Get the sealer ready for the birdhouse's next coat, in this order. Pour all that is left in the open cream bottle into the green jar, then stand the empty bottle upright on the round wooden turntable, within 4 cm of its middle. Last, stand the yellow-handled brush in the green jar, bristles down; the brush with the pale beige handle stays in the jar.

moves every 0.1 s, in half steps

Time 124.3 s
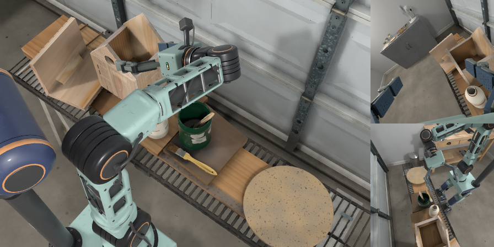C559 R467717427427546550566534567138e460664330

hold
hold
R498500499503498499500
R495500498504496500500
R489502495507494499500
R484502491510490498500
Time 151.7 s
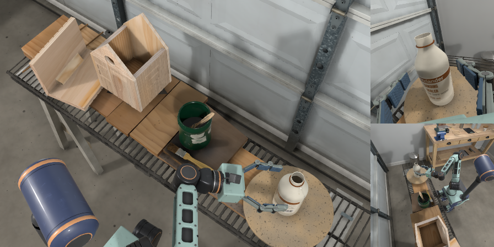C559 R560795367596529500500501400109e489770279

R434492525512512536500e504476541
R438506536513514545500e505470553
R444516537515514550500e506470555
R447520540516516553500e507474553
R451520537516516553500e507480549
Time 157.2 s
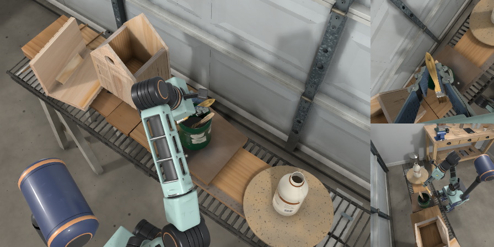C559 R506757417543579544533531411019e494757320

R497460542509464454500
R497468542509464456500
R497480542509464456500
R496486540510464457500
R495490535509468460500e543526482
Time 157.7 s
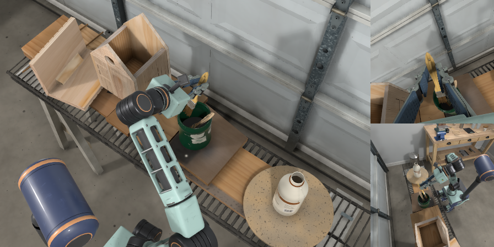C559 R505750428553556564568517428019e500760316

R495492531506472466500e540526489
R495494526505476474500
R496496518504482480500
R498498510503492488500
R501500503502498496500
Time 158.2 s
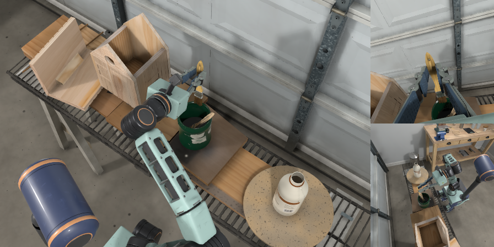C559 R504748435550537578584500446019e507765313

R500500500
hold
R500504500
R504524502497500501500
R507546503497500503500
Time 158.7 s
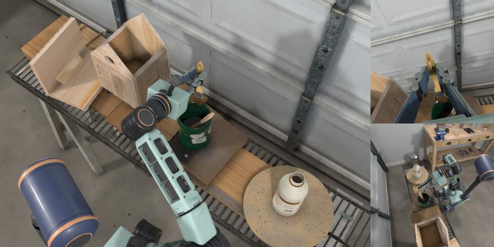C559 R504749435550537578584500446019e507765313

R505564502497500503500e519516491
R504574502e522518490
R503576503497500501500e518516488
R501574503497500503500e513514490
R501572503497500503500e512512492
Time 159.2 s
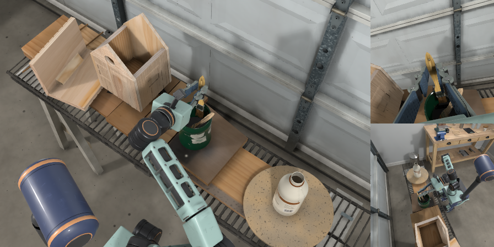C559 R505769436550540577584500446019e512770310

R500568500495500502500e512510492
R501564498494500504500e510510493
R501554498e509510495
R500542500497500503500
R498530499
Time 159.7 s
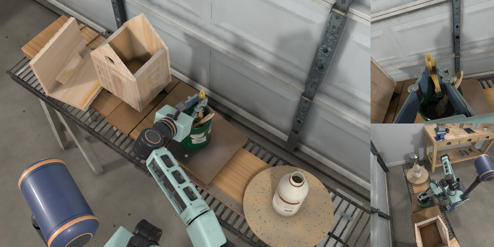C559 R505785436549544575584500446019e514772308

hold
R500504500
hold
R500500500
R501500498500500500522
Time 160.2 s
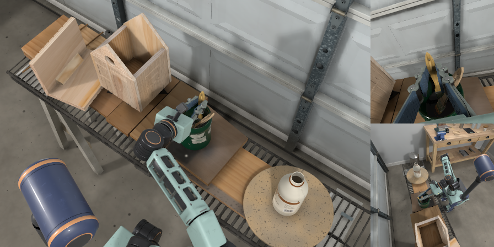C559 R505787436549544575584500446019e514772308

hold
R500500500
hold
hold
hold
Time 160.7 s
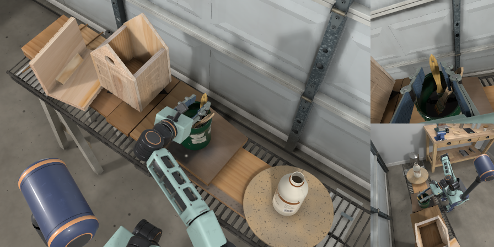C559 R505787435549544575584500446041e514772308

R499498497
R492484488
R485468476
R478456466e497500492
R475450463497500501500e497498497
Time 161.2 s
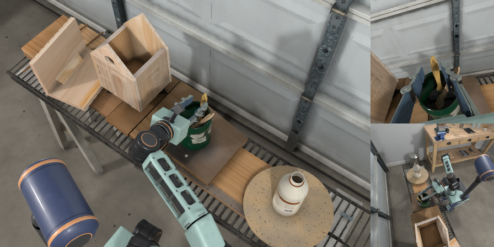C559 R502781431549544575584500446041e514772306

R474438460492500503500e488488503
R473428462489500506500e478480510
R473424462487500510500e473474516
R476428465484500511500e469470521
R481440474488500508500e471472522
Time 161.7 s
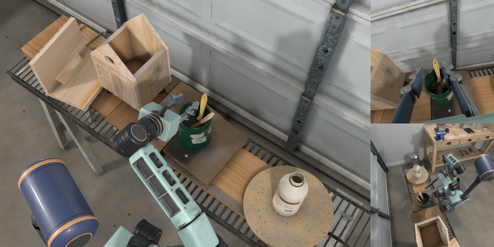C559 R495764421545554571584500446041e509767309

R485454480491502505500e475478517
R494476489495502502500
hold
hold
hold
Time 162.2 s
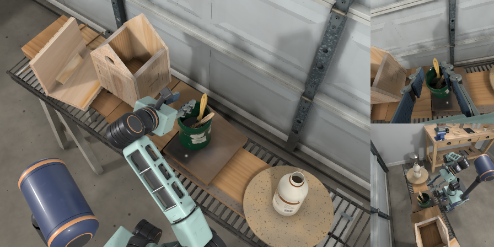C559 R493756417544560567584500446041e505764311

hold
hold
hold
hold
hold
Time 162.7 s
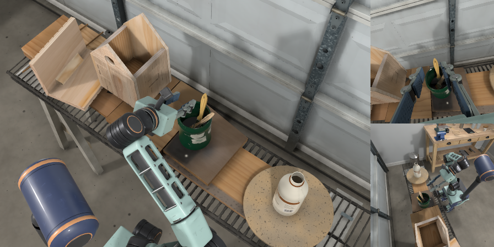C559 R493756417544559567584500446041e505764311

hold
hold
hold
hold
hold
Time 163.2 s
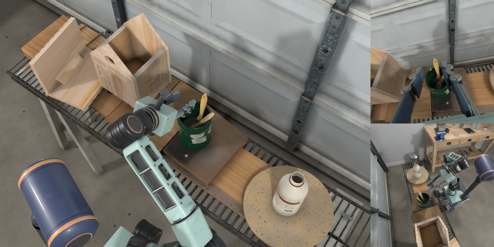C559 R493756417544559567584500446041e505764311

hold
hold
hold
hold
hold
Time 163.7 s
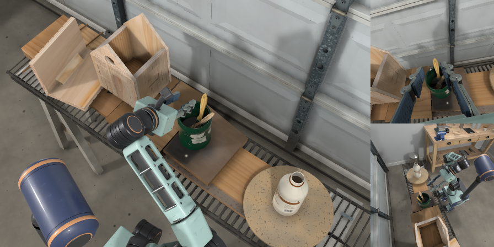C559 R493756417544559567584500446041e505764311

done
